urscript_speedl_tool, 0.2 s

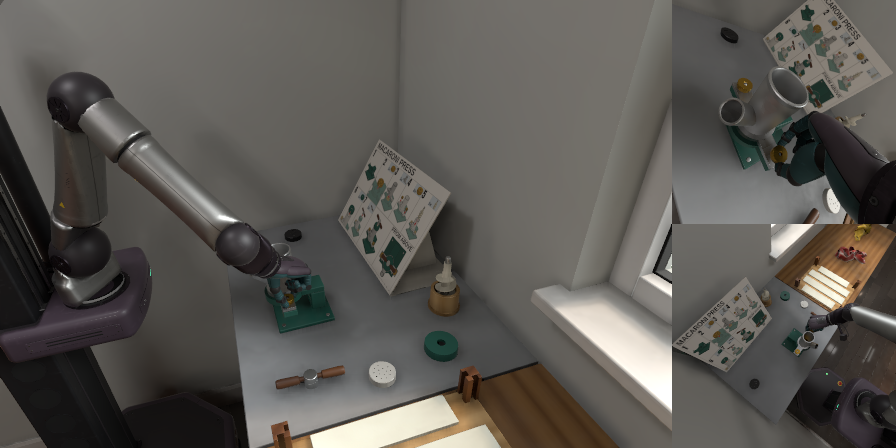R -135 598 718, 1 100 0, 62 0 79, 10, tips 10 29 124, 20 64 126, 6 44 72, -10 41 64, -22 40 58. Base. Camera 700, -3 50 87, 100 5 0

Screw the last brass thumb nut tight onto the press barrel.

speedl(in_tool([0.000, 0.000, 0.000, 0.00, 0.00, 0.00]), a=5)
rq_move(254)
set_thumb([0.006, -0.001, -0.001])
set_index([-0.005, -0.001, -0.001])
set_middle([0.000, 0.000, 0.000])
set_ring([0.000, 0.000, 0.000])
set_little([0.000, 0.000, 0.000])
set_base([0.000, 0.000, 0.00])
